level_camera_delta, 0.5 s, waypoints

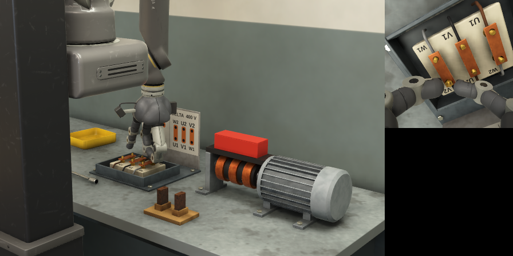R -102 521 1639, -1 100 3, -36 -3 93, 12, tips 0 -19 158, 30 116 165, 0 16 161, -30 114 166. Base. Camera 573, 0 26 97, 100 -1 0

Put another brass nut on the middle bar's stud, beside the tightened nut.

R581382452501473500502t500500499i500509493m500500500r500512490 B500500500
